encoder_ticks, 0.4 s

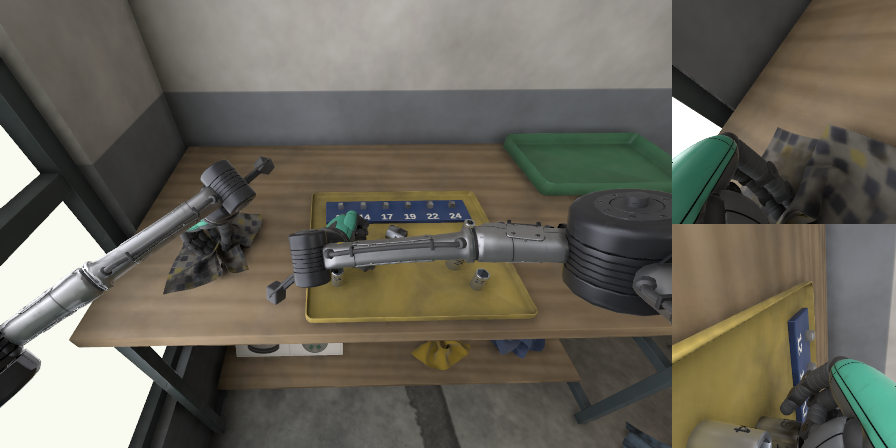R joints 80 17 -103 96 22 -96 56, 518 -60 25, 20 -66 -72, 96 28 1, 32, tips 15 14 124, 15 79 125, 6 44 74, -10 41 65, -22 40 58. L joints 51 33 -53 91 17 -104 96, 554 236 15, 0 0 -100, -50 -87 0, 9, tips 15 -31 125, 21 -54 126, 4 -57 125, -12 -49 122, -28 -51 110. Torso joints 271. Base. Head -1 39. Camera 126 -1 488, 71 -1 -70, -1 -100 0
2962,2241,880,3137,2299,957,2681,32,15,14,124,15,79,125,6,44,74,-10,41,65,-22,40,58,2630,2423,1444,3082,2238,862,3141,9,15,-31,125,21,-54,126,4,-57,125,-12,-49,122,-28,-51,110,271,0,0,2048,2041,2492

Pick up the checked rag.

2979,2244,881,3148,2315,950,2678,32,15,14,124,15,79,125,6,44,74,-10,40,66,-21,39,59,2629,2422,1441,3075,2237,867,3140,0,15,-42,125,21,-46,124,4,-48,126,-12,-47,122,-28,-50,109,271,0,0,2048,2040,2490
